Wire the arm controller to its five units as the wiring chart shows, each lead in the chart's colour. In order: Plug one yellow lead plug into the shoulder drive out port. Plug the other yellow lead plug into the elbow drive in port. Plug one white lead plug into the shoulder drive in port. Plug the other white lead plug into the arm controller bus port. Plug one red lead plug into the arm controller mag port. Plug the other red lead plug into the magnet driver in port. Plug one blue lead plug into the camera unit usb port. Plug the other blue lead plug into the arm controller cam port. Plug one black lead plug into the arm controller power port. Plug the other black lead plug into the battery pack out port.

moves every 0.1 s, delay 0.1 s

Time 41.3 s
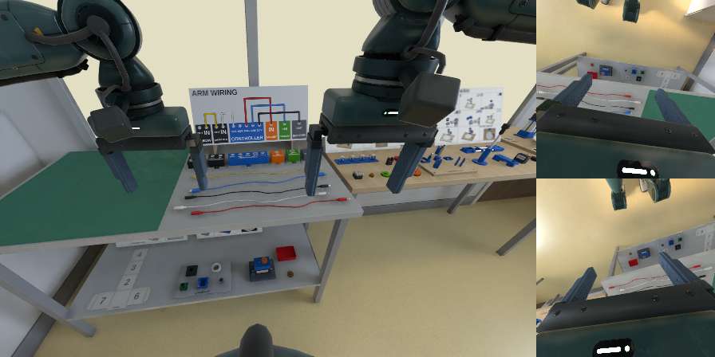C536 R531545304500600501400500496110e602502284 L458553315500600500400500496110e392510280

hold
B504500501
B514501502
B527503504
B541504507
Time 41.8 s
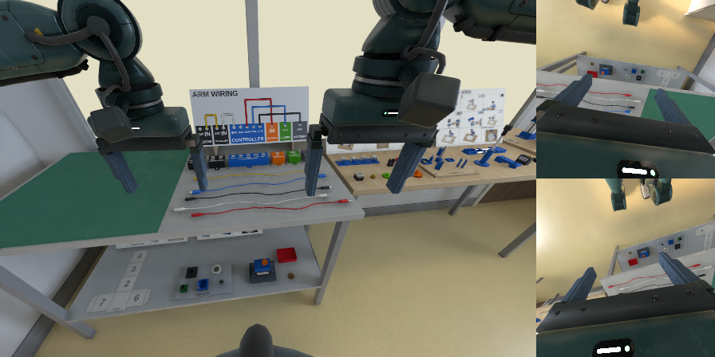C536 R531545304500600501400500496110e602502285 L458553315500600500400500496110e392510280

B552505509
B560506510
B563507510
B565507510
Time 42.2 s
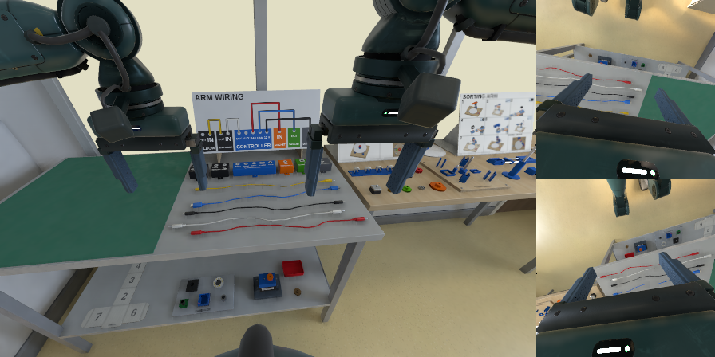C536 R531545304500600501400500496110e603502281 L458553315500600500400500496110e393510277

B563506510
B557505509
B547505508
B536504506
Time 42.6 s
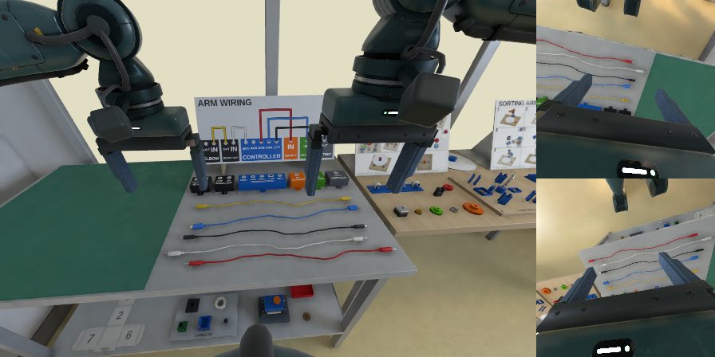C536 R531545304500600500400500496110e602502284 L458554315500600499400500496110e392510279

B523502504
B510501502
hold
hold
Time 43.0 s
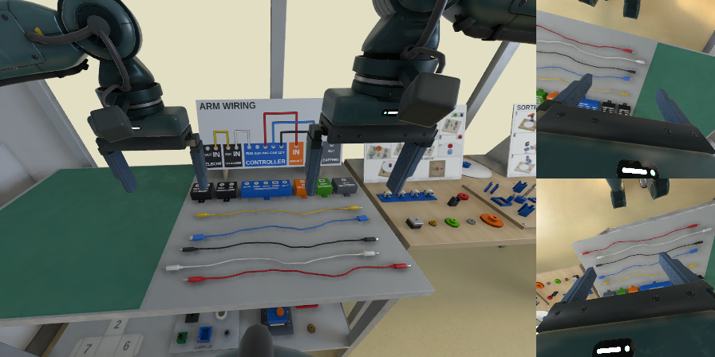C536 R531545304500600500400500496110e602502284 L458554315500600499400500496110e392510279

hold
hold
hold
hold
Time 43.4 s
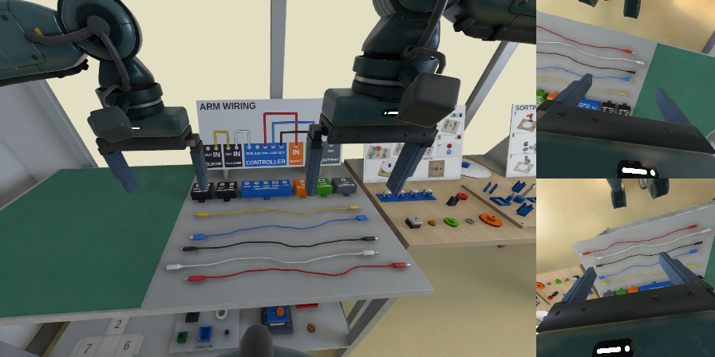C536 R531545304500600501400500496110e602502284 L458553315500600500400500496110e392510280

R505504508501506499460 L499503506501494502460
R511509517503513497460 L499506513503487503460
R517514527505521495460 L498510519504480505460
R520517534506526494460 L497512523506475506460
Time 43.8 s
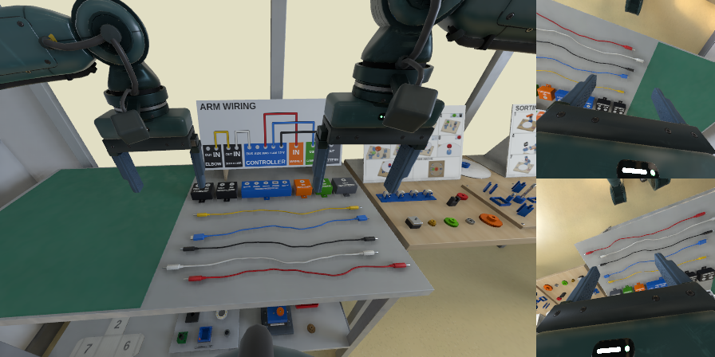C536 R534547308503600503400503508092e603503284 L458555318497600502401498484092e393510281

R522518537506528493460 L497513526506473507460
R523518537506528493460e497501503 L497513527506473507460e518494511
R523518537507528493460e495500504 L497513527506473507460
R523518537507528493461e494502507 L497513526507473507461
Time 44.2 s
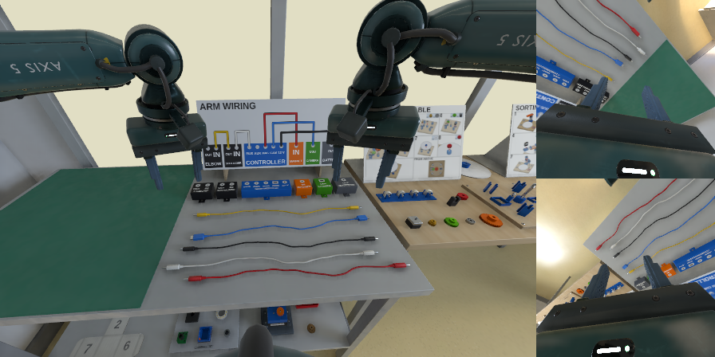C536 R543555323515599508412510547056e602504286 L456561329485599507415491447056e399508285

R522518536507528493500e492503510 L497513525507473507500
R523518537507528493500e490504511 L497513526506473507500
R523519537507528493500e488505512 L497513526506473507500
R523519537507528494500e485506514 L497513526506473507500
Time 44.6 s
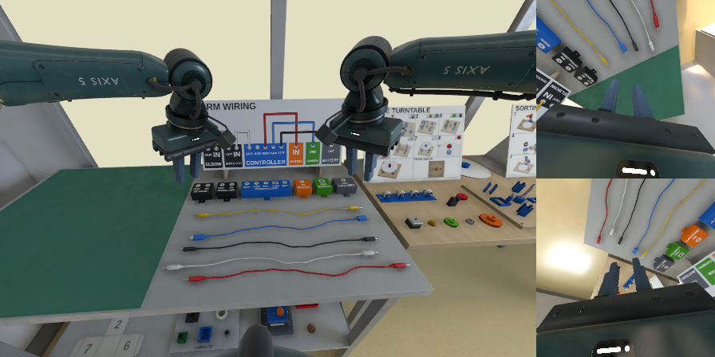C536 R553562338528596508439511579022e599505289 L455566340472596507443489418022e409507291

R522518537507528494500 L497513526507473508500
R522518537507528493500 L497513526506473508500
R522519537507528493500 L497513526506473507500
R521518535506527494500 L497513525506474506500
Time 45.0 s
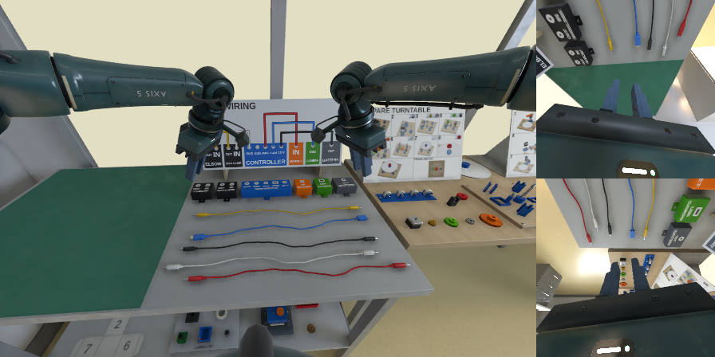C536 R564571355541591502482506598022e590510298 L454572352459591500485494401022e424512299

R517514529505522495500 L498511520505479506500
R513511522504516496500 L499508515504484505500
R508507513503510497500 L499504509503490503500
R504504507502505499500 L499502505502495501500
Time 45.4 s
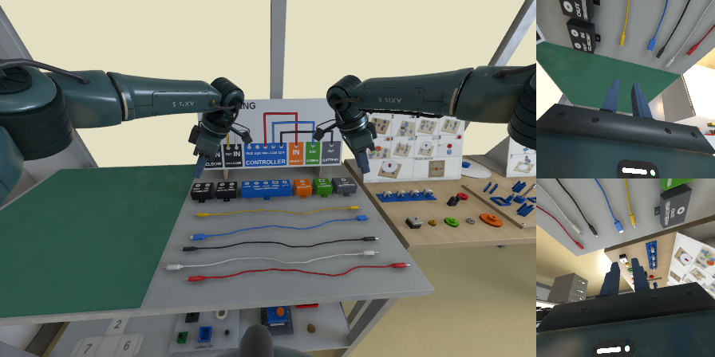C536 R570576364546589496506502600022e584514303 L453576358454588494510499400022e432516302

hold
hold
R499500500500500500500
L500500500
R500500500
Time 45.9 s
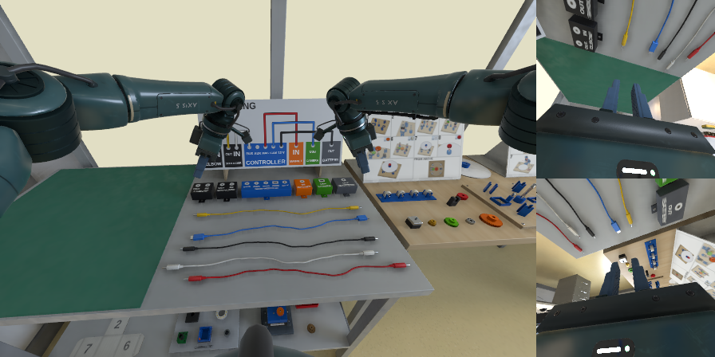C536 R570576365546588496509500600022e582516304 L453576359453588494512500401022e433517303

L500501500
R500504500e499503500 L500504500e501503500
R500511500e499510500 L500511500e501510500
R500519500e499518500 L500519500e501518500
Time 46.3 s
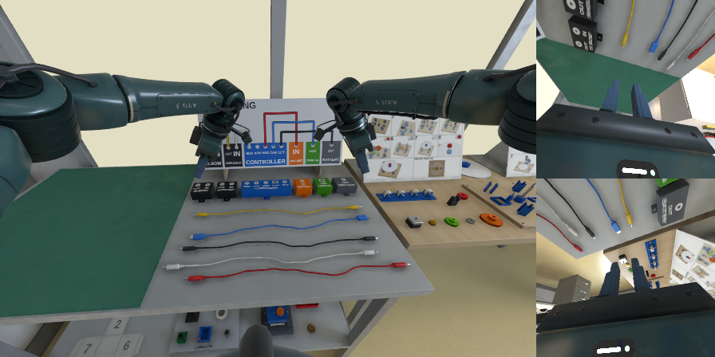C536 R570576365546588496509500600022e582515304 L453576359453588495512500401022e433516303

R500525500e500523500 L500525500e500524500
R500529500e500526501 L500529500e500527501
R500528500e500526501 L500528500e500526501
R500525500e500525501 L500525500e500524500
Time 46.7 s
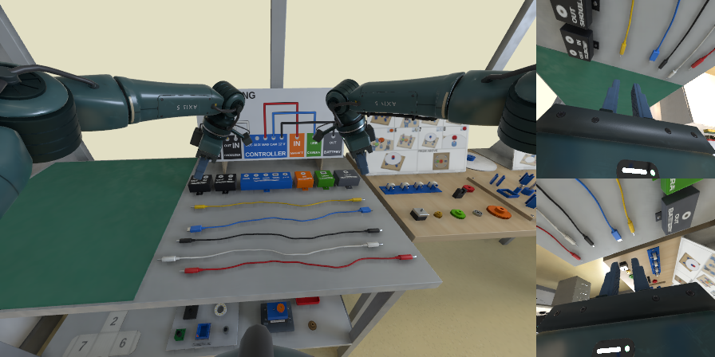C536 R570578365546588496509500600022e582514304 L453578359453588495512500401022e433516303

R500523500e500523500 L500522500e500523500
R500522500e500523500 L500522500e500523500
R500523500e500523500 L500523500e500523500
R500521500e500522500 L500521500e500522500
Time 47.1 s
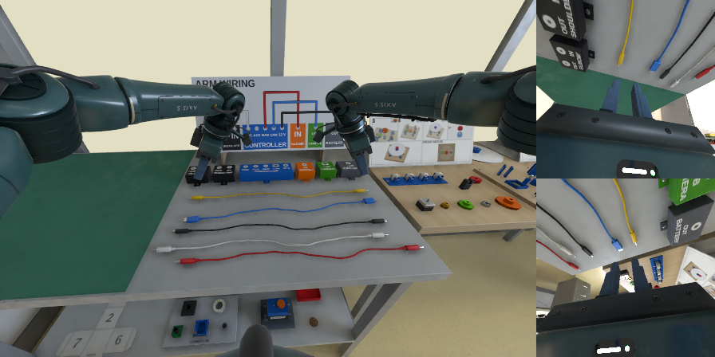C536 R570578365546588496509500600022e582516304 L453578359453588495512500401022e433517303

R500515500e500519499 L500515500e500519499
R500507500 L500508500
hold
hold
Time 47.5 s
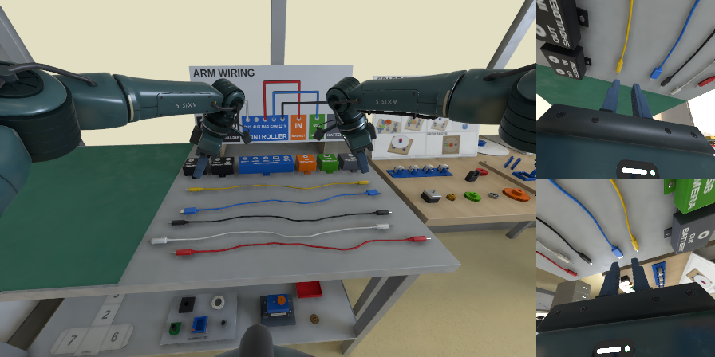C536 R570576365546588496509500600022e582515304 L453576359453588494512500401022e433517303

hold
hold
R504508504500498499500 L496508502500501500500
R508516508500496499500 L491516505500502500500
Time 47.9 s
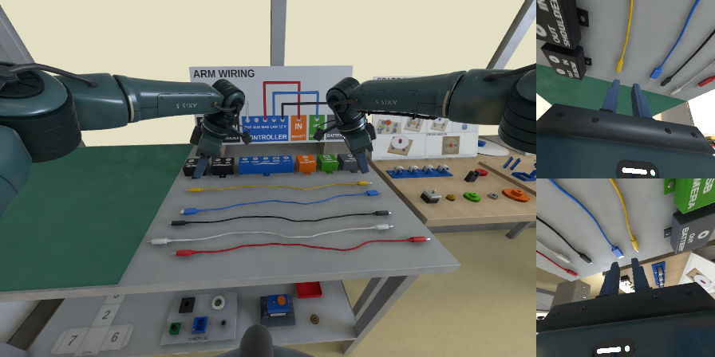C536 R570576366546588496509500600022e582515304 L453576359453588495512500401022e433517303

R510522511500495499500 L488522507500503500500
R511523512500494499500 L488524508500503500500
R509525509500494500500 L490525506500503500500
R507526507501494500500 L493526505500503500500
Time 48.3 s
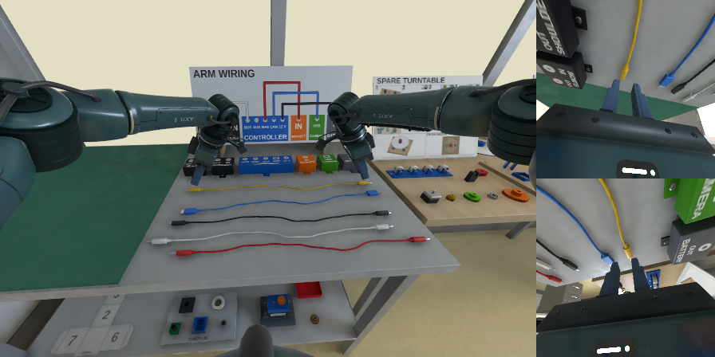C536 R575585370548588499501501600022e582520305 L448585362453588496508500400022e431521304

R504522504 L496523502
R501517501500498499500 L498517501
R499511500e502511501 L500511500
R499507500500500500500e503510501 L500507500
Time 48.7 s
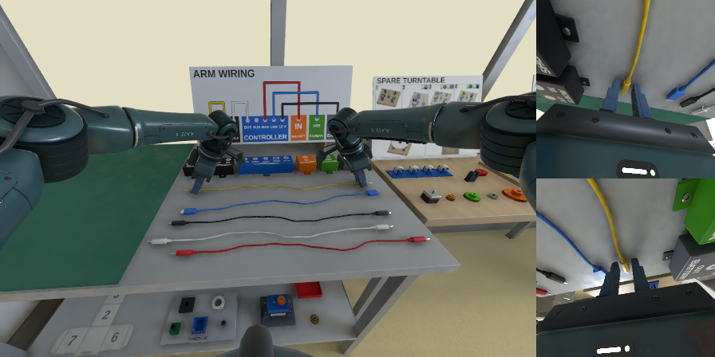C536 R576593371549587502496500600022e583524306 L447594363453588497505500400022e430526305

hold
hold
hold
R500506500500500501478 L501506500499500500478
hold
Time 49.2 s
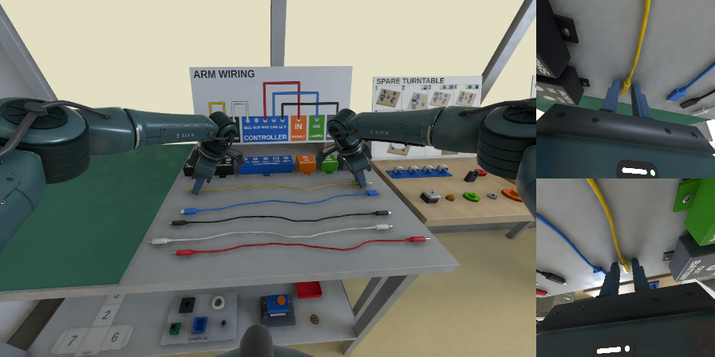C536 R576593372549587502496500600022e584526307 L447594363453588498506500400021e431526305

hold
hold
R499505502 L500504501
R493495503501501502500 L501498502
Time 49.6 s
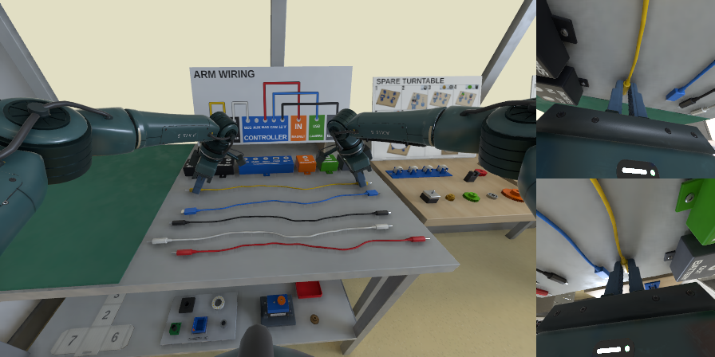C536 R576593371548587502496500600011e584526307 L447594363453588497506500400011e431526306

R485484504503503506500 L501490503502499498500
R475473504506507511500 L502479504507494492500
R467469504509510516500 L502472505513489486500
R462471506511511519500 L501472508516486483500
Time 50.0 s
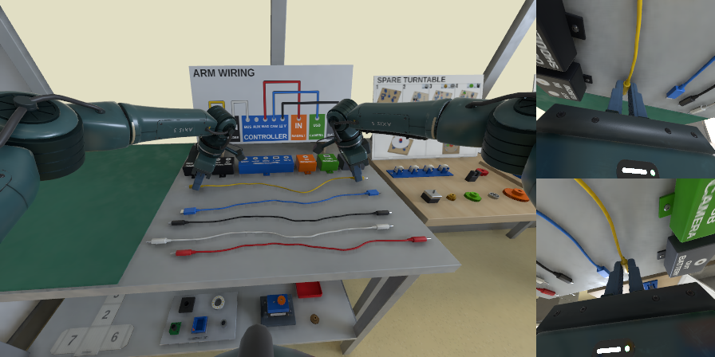C536 R570588372541591504501495600011e584523306 L447590364457590499509503400011e429523304

R460474507511511519500 L500474509516485482500
R459477507511512519500 L500474510516485482500
R457478508511512520500 L500474512516485482500
R457479508510511520500 L500476514516485482500
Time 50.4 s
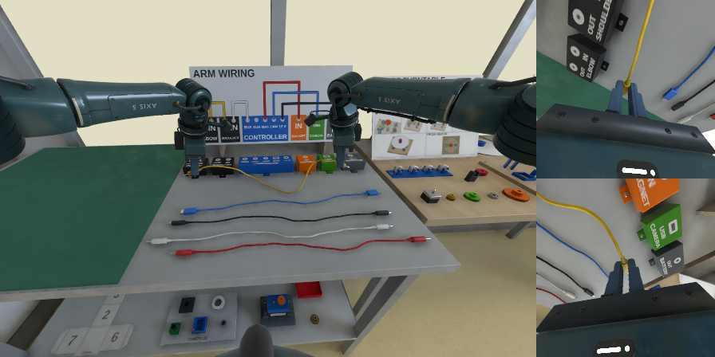C536 R554577375517597514521482596011e585520304 L448579367479597514532520408011e416517298

R458480509510511519500 L499477515516485482500
R457481509511512519500 L499477516517485482500e477495485
R457482509511512519500 L499477516517485482500e479496485
R457483510511511519500 L499478517516485482500e481499487
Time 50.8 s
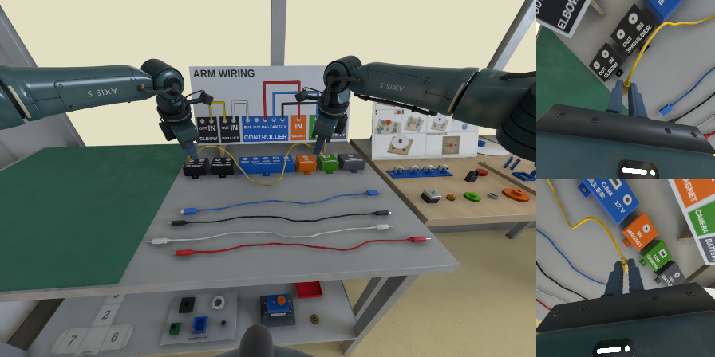C536 R536568379494596528542477588011e585518304 L447569373499594534558528423011e405515293

R457484511511511519500 L498480519516485482500
R455485512511511520500 L498482522516485482500
R456486513511512519500e491497502 L498485523517485483500
R457488514511512519500 L497491525517485483500
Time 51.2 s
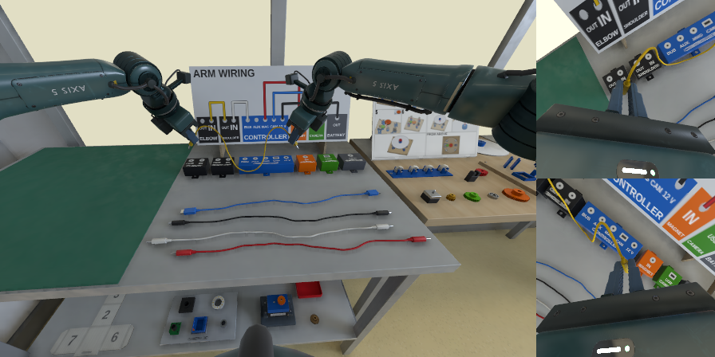C536 R518561383475585546562478575011e584518304 L447560381512582556580525445011e398515288

R457489515511512519500 L497498525517485482500
R457494517511512519500 L497509523516485482500
R458501519511512519500 L498519518516485483500
R466516520511512519500 L498524512514487485500
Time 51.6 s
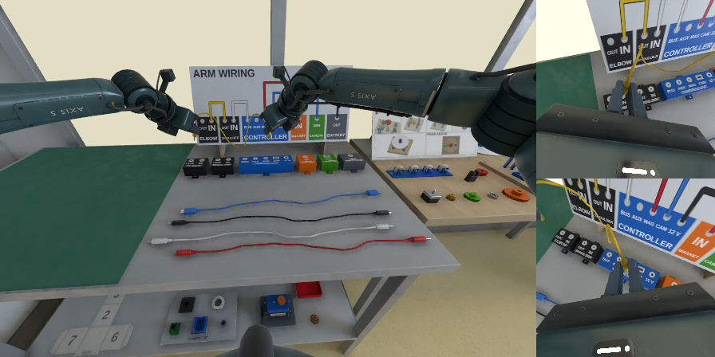C536 R500557390463568563579486560011e577518306 L446559391516563576594513469011e395520287

R475528518511511519500 L499526507511490488500
R486534512508508513500 L500523504507494493500
R494532506504504506500 L500519502
R499523503501501502500 L500513501
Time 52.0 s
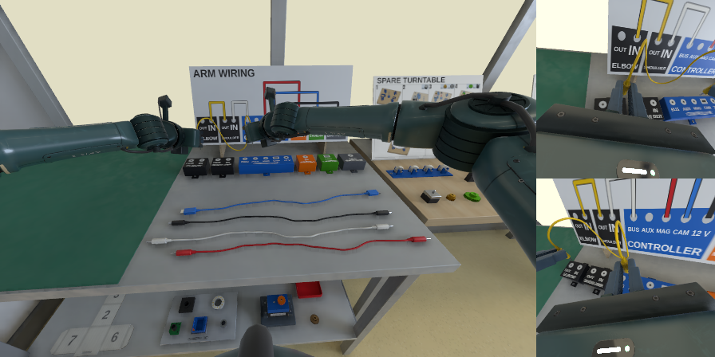C536 R488566396459548577588499547011e570527310 L446569395514548587599500484011e393530288

R501513501 L500507501
R501505500 L500503500
R501502500
hold
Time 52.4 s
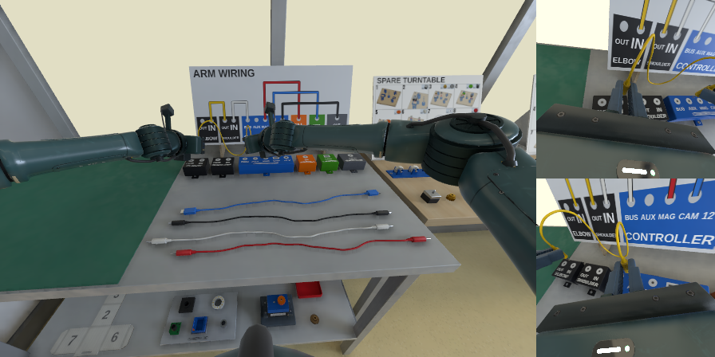C536 R488573397459547578588500547011e570532311 L446573395514547587599500484011e393533289

hold
hold
hold
hold
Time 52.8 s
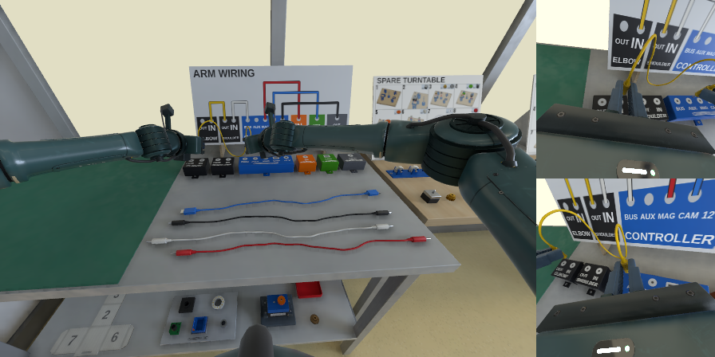C536 R488573397459547578588500547011e570532311 L446573395514547587599500484011e393532289

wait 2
L500501500
L498505497
L497510495
L498510496501500499500
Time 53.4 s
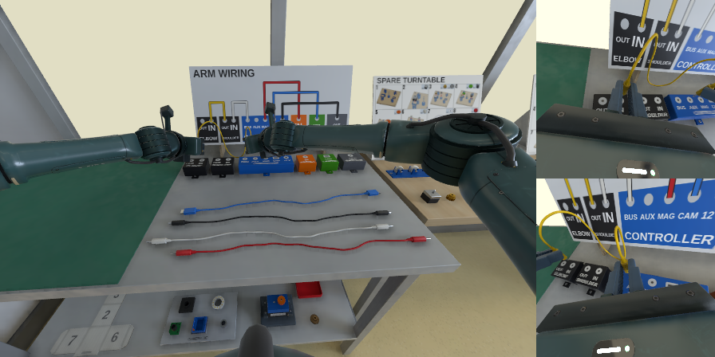C536 R488573397459547578588500547011e570532311 L445575394514547587599500484011e392534288

L500509499e499502499
L500507500500500500500e501501501
L500506500e501501501
L499507500
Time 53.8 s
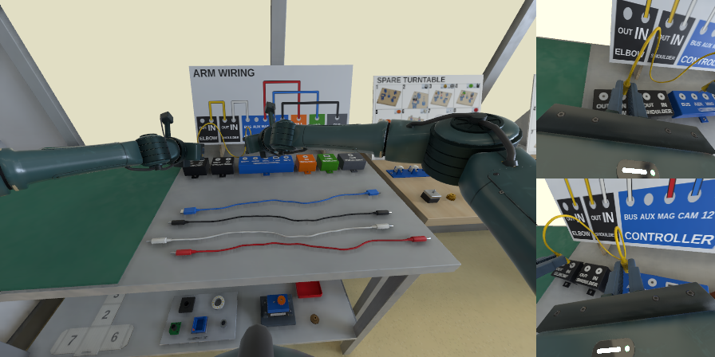C536 R488573397459547578588500547011e570532311 L445577394514547587599500484011e392534288

L500507500
L499506500
hold
hold
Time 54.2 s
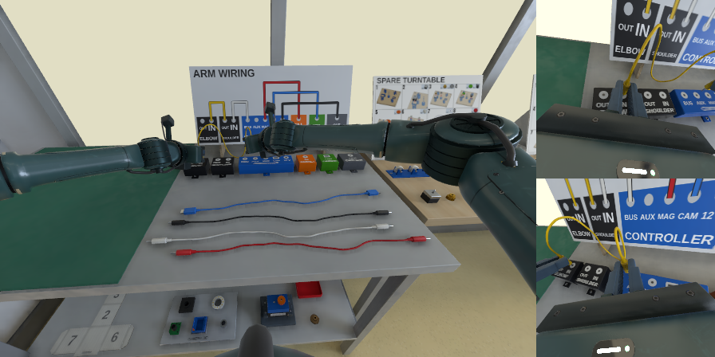C536 R488573397459547578588500547011e570532311 L445579394514546588599500484011e392536288

L499509500
L500514500
L499517500
L499519500
L499519501
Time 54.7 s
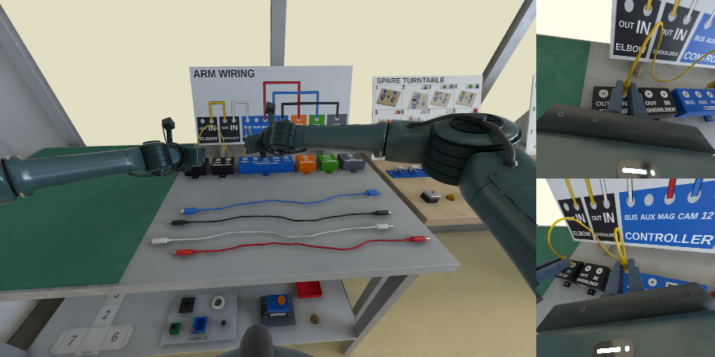C536 R488573397459547578588500547011e570532312 L445580394514545588599500484011e391538289

L499514500
L499507500
L499500500
L500499500
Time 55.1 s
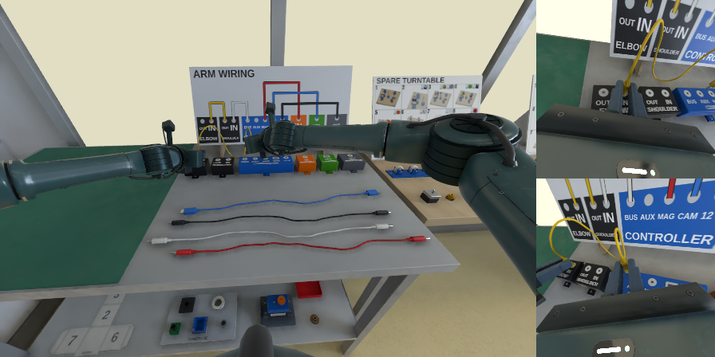C536 R488573397459547578588500547011e570532311 L445581394514545588599500484011e391539288

hold
hold
hold
L500499500500500500510
